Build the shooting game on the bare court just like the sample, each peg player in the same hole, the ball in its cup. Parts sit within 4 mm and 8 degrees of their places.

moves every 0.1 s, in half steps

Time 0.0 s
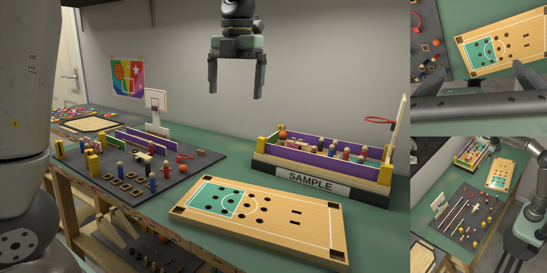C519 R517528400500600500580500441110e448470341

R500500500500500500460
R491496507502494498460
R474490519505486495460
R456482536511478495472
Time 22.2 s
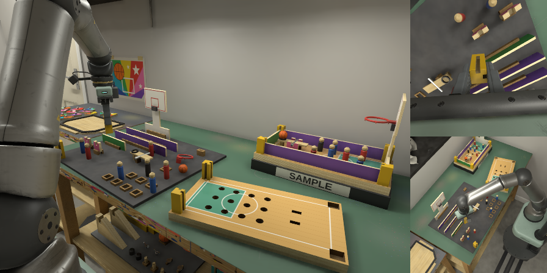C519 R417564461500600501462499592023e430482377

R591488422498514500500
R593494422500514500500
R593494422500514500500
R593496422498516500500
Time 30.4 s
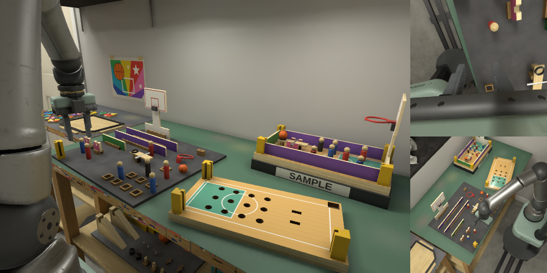C519 R401568434500600499573500569042e429472355

R393498566502508502500
R395500563502508500500e459534574
R404508556500506500500
R423520546500506502500
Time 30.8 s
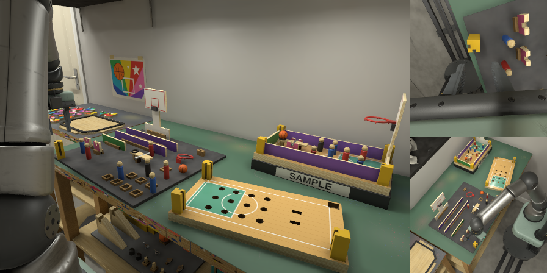C519 R379569447500600499576500565042e421479371

R457528528
R483526510
R496516500
hold
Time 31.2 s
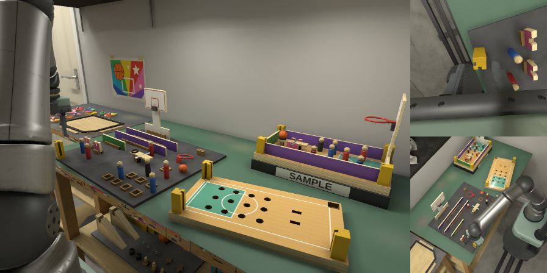C519 R375573450500600500577500564042e418483377

hold
hold
R502512502500504500500
R502526504500506500500
R502538504500506500500
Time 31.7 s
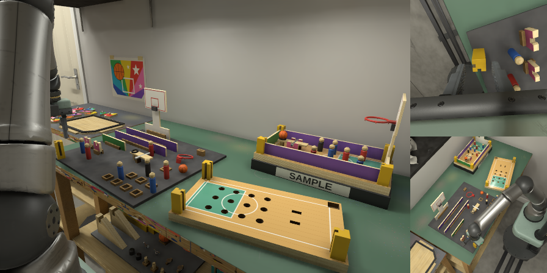C519 R375576450500600500579500562042e418483378

R500542502
R500534500
R500522500
R502510500
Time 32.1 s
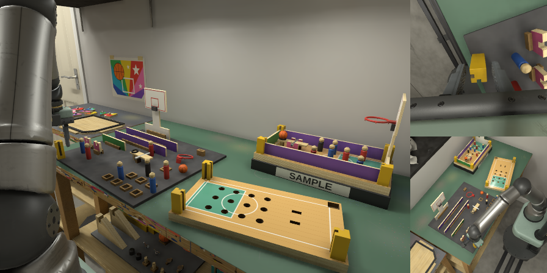C519 R375583450500600500579500561042e417485380

R500504500
hold
hold
R500500500500500500460
R500500500500500500460
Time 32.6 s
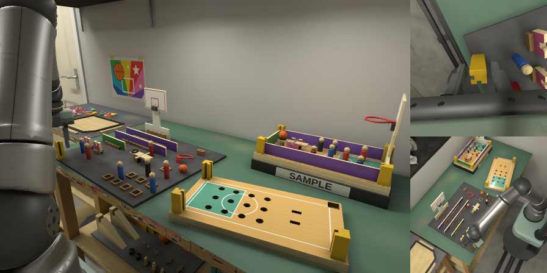C519 R375584450500600500579500561025e417485381

R500500500500500500475
hold
R500488500
R500468500
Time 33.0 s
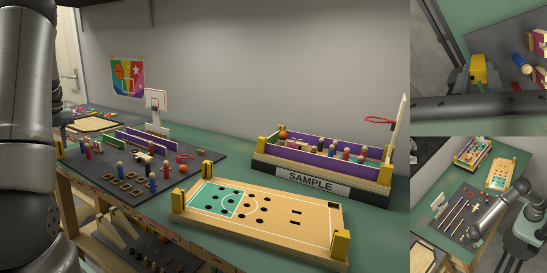C519 R375584450500600500579500561023e417485380

R512442497
R531420490500504500500
R558420479500510500500
R585442467500514498500
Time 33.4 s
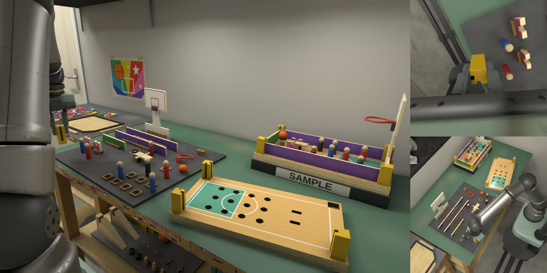C519 R382568448500600500582500558023e421479372

R604466463500516498500
R614482460498516500500
R618492457498518500500
R620496457500518500500
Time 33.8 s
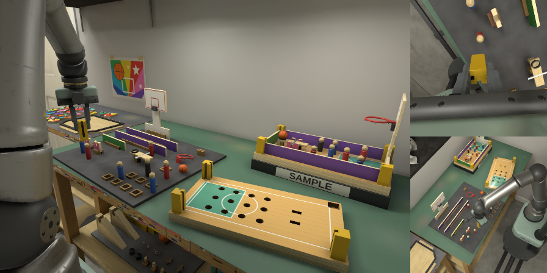C519 R407563439500600500588500547023e429473357

R620496457500518500500
R620496459500518498500
R618496459500518498500
R618496457498518500500
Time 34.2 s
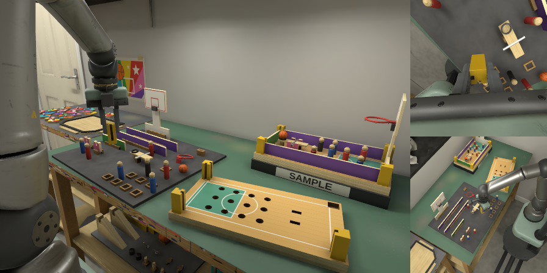C519 R430562431500600500593500536023e433469346

R620498457498518500500
R620498459500518498500
R618496457500518498500
R618496457500518500500
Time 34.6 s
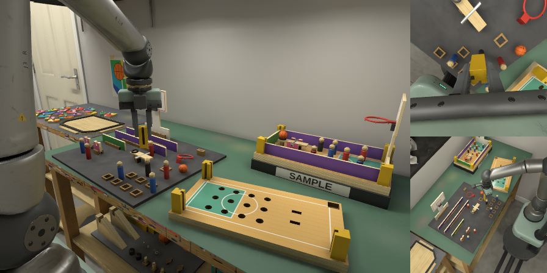C519 R456562422500600500597500523023e435468340

R620496459500518500500
R620496459500518498500
R620496457500518498500
R618496457500518498500
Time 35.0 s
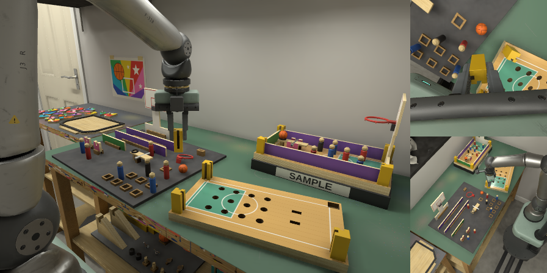C519 R482561412500600500600500509023e439469340

R618498459498518500500
R620498459498518500500
R620498459500518498500
R618496457502518498500
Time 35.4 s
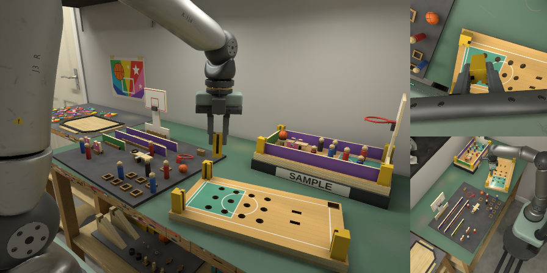C519 R511560402499600500600501494023e448471346

R620496457500518498500
R620496457500518500500
R618496459500518500500
R620496457500518498500
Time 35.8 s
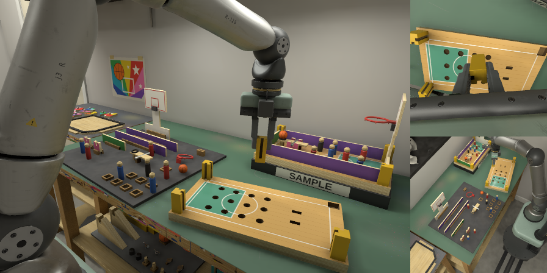C519 R538559392499600500598501480023e461476352

R618500459500518498500e572538529
R616502457500518498500e576544527
R610510462500516498500
R600524463500516500500
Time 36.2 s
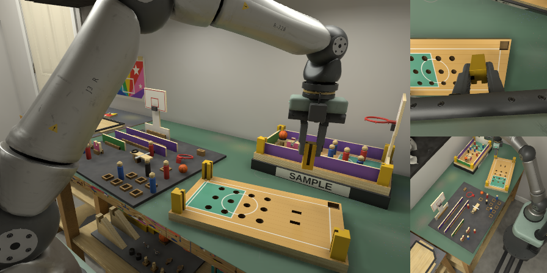C519 R563560383500600500594500467023e478486357

R581542472500512500500
R556558481500508498500
R531558490
R514546496502502500500
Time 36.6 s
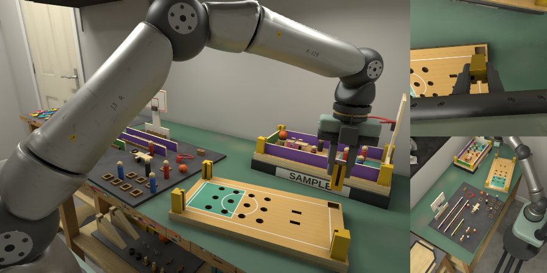C519 R576571379500600500592500461023e490495359

R504528498
R500510498
hold
hold
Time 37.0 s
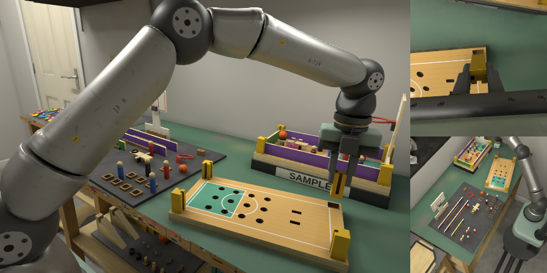C519 R577574378500600500592500460023e491496359

hold
R500516500
R500532500
R500530500
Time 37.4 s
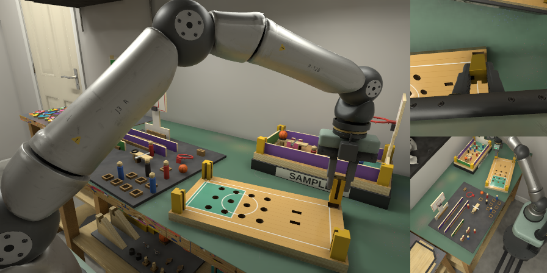C519 R577579378500600500592501460023e491497359

R500518500
R500512500
R500512500
R500516500
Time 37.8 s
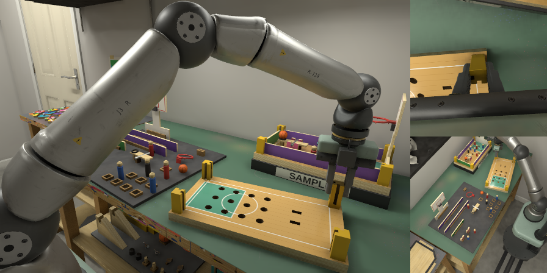C519 R577582378500600500592500460023e492497359

R500520500
R500514500
hold
hold
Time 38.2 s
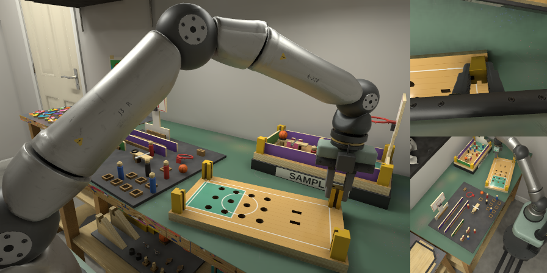C519 R577584378500600500592500460023e493498360

R500502500500500500519
hold
hold
hold
